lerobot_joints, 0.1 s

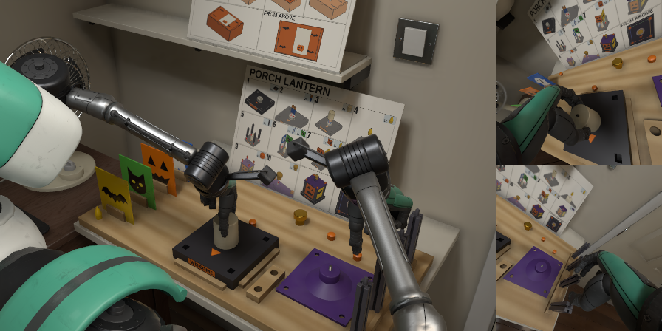R joints 77 75 -54 120 -112 81 -135, 493 -292 1045, -1 0 -100, 100 -6 -1, 40, tips 15 19 124, 24 74 125, 6 74 125, -10 40 66, -22 39 60. L joints 111 16 -109 100 67 -89 118, 504 8 935, 0 0 -100, -85 -52 0, 44, tips 16 -17 124, 23 -76 125, 6 -76 126, -10 -40 59, -21 -39 54. Torso joints 241. Base. Camera -119 -508 1556, 69 51 -52, 59 -81 0
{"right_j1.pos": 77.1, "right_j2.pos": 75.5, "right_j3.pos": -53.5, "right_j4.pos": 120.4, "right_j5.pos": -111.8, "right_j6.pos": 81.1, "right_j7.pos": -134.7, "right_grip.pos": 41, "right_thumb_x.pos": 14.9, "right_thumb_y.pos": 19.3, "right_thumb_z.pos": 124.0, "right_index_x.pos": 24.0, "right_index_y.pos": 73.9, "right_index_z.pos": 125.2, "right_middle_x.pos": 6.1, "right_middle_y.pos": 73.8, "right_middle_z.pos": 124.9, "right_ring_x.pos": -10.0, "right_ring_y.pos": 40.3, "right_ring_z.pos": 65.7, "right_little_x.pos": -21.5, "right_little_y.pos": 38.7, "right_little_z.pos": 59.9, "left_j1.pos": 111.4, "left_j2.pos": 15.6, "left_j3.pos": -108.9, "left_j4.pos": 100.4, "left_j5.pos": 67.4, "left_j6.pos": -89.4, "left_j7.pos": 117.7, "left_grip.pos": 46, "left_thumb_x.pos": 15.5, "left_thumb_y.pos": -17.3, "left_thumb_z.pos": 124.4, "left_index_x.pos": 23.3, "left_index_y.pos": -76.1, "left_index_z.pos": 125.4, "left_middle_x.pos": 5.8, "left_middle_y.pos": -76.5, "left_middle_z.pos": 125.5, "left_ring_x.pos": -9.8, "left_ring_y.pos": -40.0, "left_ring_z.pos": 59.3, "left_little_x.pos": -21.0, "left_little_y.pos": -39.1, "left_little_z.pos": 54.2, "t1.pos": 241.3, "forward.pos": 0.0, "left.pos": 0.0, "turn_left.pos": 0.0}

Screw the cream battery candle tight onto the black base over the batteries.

{"right_j1.pos": 77.1, "right_j2.pos": 75.4, "right_j3.pos": -53.6, "right_j4.pos": 120.4, "right_j5.pos": -111.9, "right_j6.pos": 81.2, "right_j7.pos": -134.6, "right_grip.pos": 41, "right_thumb_x.pos": 15.0, "right_thumb_y.pos": 19.4, "right_thumb_z.pos": 124.0, "right_index_x.pos": 24.0, "right_index_y.pos": 73.7, "right_index_z.pos": 125.1, "right_middle_x.pos": 6.1, "right_middle_y.pos": 73.9, "right_middle_z.pos": 124.9, "right_ring_x.pos": -10.1, "right_ring_y.pos": 40.3, "right_ring_z.pos": 65.6, "right_little_x.pos": -21.3, "right_little_y.pos": 38.6, "right_little_z.pos": 59.9, "left_j1.pos": 113.2, "left_j2.pos": 25.1, "left_j3.pos": -111.0, "left_j4.pos": 109.1, "left_j5.pos": 60.6, "left_j6.pos": -72.4, "left_j7.pos": 96.0, "left_grip.pos": 31, "left_thumb_x.pos": 14.9, "left_thumb_y.pos": -34.1, "left_thumb_z.pos": 121.3, "left_index_x.pos": 22.5, "left_index_y.pos": -67.1, "left_index_z.pos": 124.2, "left_middle_x.pos": 5.9, "left_middle_y.pos": -67.2, "left_middle_z.pos": 123.4, "left_ring_x.pos": -9.9, "left_ring_y.pos": -40.6, "left_ring_z.pos": 58.0, "left_little_x.pos": -20.8, "left_little_y.pos": -39.6, "left_little_z.pos": 52.4, "t1.pos": 241.7, "forward.pos": 0.0, "left.pos": 0.1, "turn_left.pos": 0.0}
